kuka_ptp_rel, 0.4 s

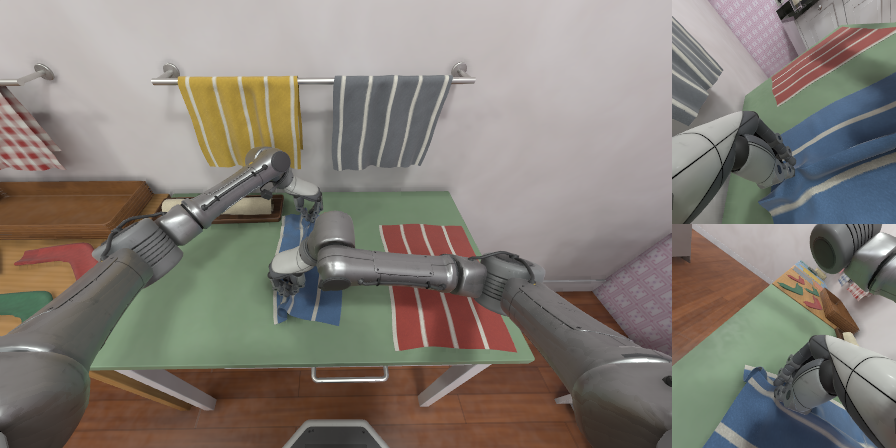R joints 50 25 -68 118 50 -66 11, 458 113 855, 0 0 -100, 11 99 0, 0, tips 18 48 132, 25 61 135, 6 58 135, -11 54 131. L joints 56 30 -45 74 83 -69 -43, 721 85 853, 0 0 -100, -13 99 0, 0, tips 18 -45 134, 26 -56 136, 7 -55 136, -11 -55 131. Torso joints 727. Base. Head 0 46. Camera 137 1 1426, 69 0 -72, 0 -100 0

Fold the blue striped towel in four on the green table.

R: PTP_REL {A1 -0.90, A2 0.63, A3 -0.35, A4 -0.11, A5 -0.42, A6 0.77, A7 -0.77}
L: PTP_REL {A1 0.53, A2 -0.49, A3 -0.94, A4 0.34, A5 -1.19, A6 -0.27, A7 1.52}
L: SET_thumb({thumb_x -0.3, thumb_y 3.0, thumb_z -0.3})
L: SET_index({index_x -0.9, index_y -4.8, index_z 0.1})
L: SET_middle({middle_x 0.3, middle_y -4.7, middle_z 0.1})
L: SET_ring({ring_x 0.0, ring_y -5.0, ring_z 0.0})
